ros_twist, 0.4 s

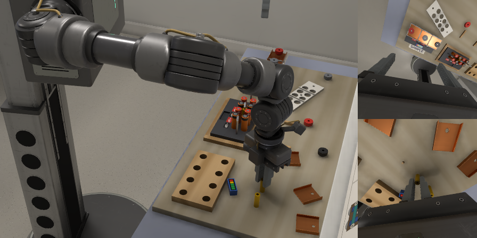R 576 -261 58, 0 0 -100, 73 -68 0, 14. L 547 271 277, 0 0 -100, 0 -100 0, 110. Base. Camera 526 -1225 949, -13 79 -60, 99 16 -1

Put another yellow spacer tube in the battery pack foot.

right_twist: {linear: {x: 0.000, y: 0.001, z: -0.004}, angular: {x: 0.00, y: 0.00, z: 0.01}}
right_gripper: {position: 0.009}
left_twist: {linear: {x: 0.000, y: 0.000, z: 0.000}, angular: {x: 0.00, y: 0.00, z: 0.00}}
left_gripper: {position: 0.110}
cmd_vel: {linear: {x: 0.000, y: 0.000}, angular: {z: 0.000}}
